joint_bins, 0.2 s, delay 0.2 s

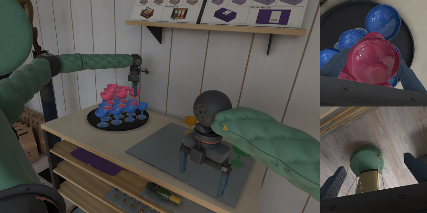R joints 95 59 -79 141 -76 98 -97, 483 -204 235, 0 0 -100, 0 -100 0, 110. L joints 105 55 -106 67 99 -89 -21, 913 602 198, 0 0 -100, -54 -84 0, 88. Torso joints 645. Base. Camera 81 -407 611, 68 63 -37, 69 -72 6

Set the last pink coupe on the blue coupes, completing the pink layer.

128 128 128 128 128 128 128 255 128 128 128 128 128 128 128 251 128 128 128 128
